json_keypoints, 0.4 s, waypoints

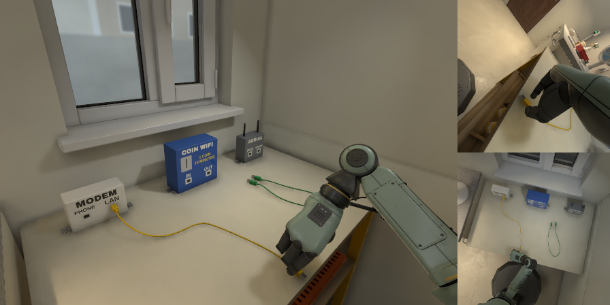R 340 87 31, 25 6 -97, -23 97 1, 11, tips 20 34 149, 21 77 151, 8 52 90, -13 48 80. Base. Camera 102 434 472, 77 -49 -40, -53 -85 3
{"arm": {"points": [310.4, 79.2, 147.0, 343.9, 71.7, 30.9, 336.7, 102.3, 31.1], "thumb": [19.9, 34.2, 148.5], "index": [20.8, 77.1, 150.5], "middle": [7.7, 52.3, 89.8], "ring": [-13.3, 48.4, 79.8]}, "base": [0.0, 0.0, 0.000]}

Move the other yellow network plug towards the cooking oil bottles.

{"arm": {"points": [310.0, 78.8, 136.0, 343.8, 71.2, 20.0, 336.6, 102.0, 20.2], "thumb": [20.0, 33.6, 149.0], "index": [20.3, 77.3, 150.5], "middle": [7.6, 52.2, 90.0], "ring": [-13.3, 48.4, 79.9]}, "base": [0.2, 0.0, 0.000]}
